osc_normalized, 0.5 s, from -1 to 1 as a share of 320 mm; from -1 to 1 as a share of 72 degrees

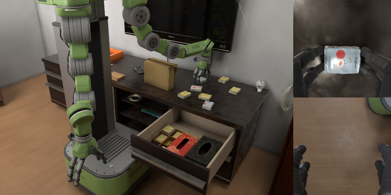R 318 -414 545, 0 0 -100, 0 100 0, 126, tips 18 -74 147, 18 74 147, -18 74 147, -18 -74 147. L 263 702 519, -8 2 -100, 26 96 0, 63, tips 18 40 147, 18 -40 147, -18 -40 147, -18 40 147. Base. Camera 951 -885 1271, -52 71 -47, 80 59 0

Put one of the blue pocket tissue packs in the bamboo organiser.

[0.000, 0.000, 0.000, 0.000, 0.000, 0.000, -1.00, 0.000, 0.000, 0.000, 0.000, 0.000, 0.000, 0.000, 0.000, 0.000, 0.000, 0.000, 0.000, 0.013, -0.039, 0.068, 0.000, 0.000, 0.000, 0.05, 0.000, 0.000, 0.000, 0.000, 0.000, 0.000, 0.000, 0.000, 0.000, 0.000, 0.000, 0.000, 0.000, 0.000, 0.000]
